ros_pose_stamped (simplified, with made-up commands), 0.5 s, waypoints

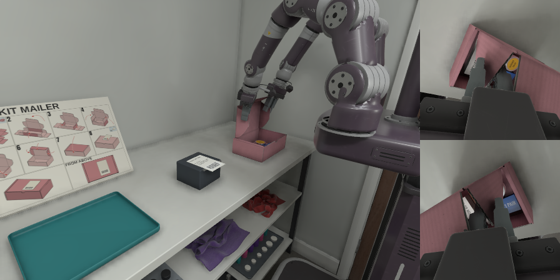R 455 -246 184, 25 21 -94, -37 -88 -29, 16. L 468 -43 183, 23 -25 -94, 24 -92 30, 18. Base. Camera -2 849 423, 56 -76 -34, -80 -60 4
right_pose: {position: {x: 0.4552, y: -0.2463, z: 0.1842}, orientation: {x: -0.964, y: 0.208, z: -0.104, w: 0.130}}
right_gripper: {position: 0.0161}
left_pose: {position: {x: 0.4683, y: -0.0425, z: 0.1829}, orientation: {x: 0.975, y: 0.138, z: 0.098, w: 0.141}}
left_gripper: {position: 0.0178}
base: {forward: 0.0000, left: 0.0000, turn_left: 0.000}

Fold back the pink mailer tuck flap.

right_pose: {position: {x: 0.4591, y: -0.2776, z: 0.1832}, orientation: {x: -0.990, y: -0.010, z: -0.090, w: 0.109}}
right_gripper: {position: 0.0320}
left_pose: {position: {x: 0.4781, y: -0.0118, z: 0.1816}, orientation: {x: 0.987, y: -0.075, z: 0.080, w: 0.115}}
left_gripper: {position: 0.0321}
base: {forward: -0.0001, left: -0.0001, turn_left: 0.000}
